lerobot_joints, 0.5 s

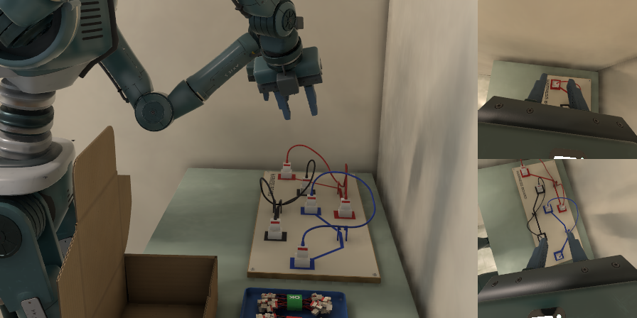R joints 129 27 -145 107 -53 19 -33, 504 -90 1070, 30 45 -84, 95 -24 21, 39. L joints 29 -11 2 100 131 108 53, 502 306 1012, 19 57 -80, 97 -26 4, 39. Torso joints 488. Base. Camera 345 -1185 1335, 4 95 -31, 100 -4 0
{"right_j1.pos": 128.5, "right_j2.pos": 27.4, "right_j3.pos": -145.4, "right_j4.pos": 107.0, "right_j5.pos": -53.4, "right_j6.pos": 19.2, "right_j7.pos": -33.0, "right_grip.pos": 36, "left_j1.pos": 29.4, "left_j2.pos": -10.9, "left_j3.pos": 2.0, "left_j4.pos": 99.8, "left_j5.pos": 130.9, "left_j6.pos": 108.4, "left_j7.pos": 53.4, "left_grip.pos": 36, "t1.pos": 487.5, "forward.pos": 0.0, "left.pos": 0.0, "turn_left.pos": 0.0}

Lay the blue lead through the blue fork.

{"right_j1.pos": 127.2, "right_j2.pos": 28.7, "right_j3.pos": -142.4, "right_j4.pos": 106.0, "right_j5.pos": -59.2, "right_j6.pos": 22.0, "right_j7.pos": -28.2, "right_grip.pos": 36, "left_j1.pos": 34.0, "left_j2.pos": -11.8, "left_j3.pos": 5.9, "left_j4.pos": 97.6, "left_j5.pos": 131.7, "left_j6.pos": 115.1, "left_j7.pos": 51.6, "left_grip.pos": 36, "t1.pos": 487.5, "forward.pos": 0.0, "left.pos": 0.0, "turn_left.pos": 0.0}
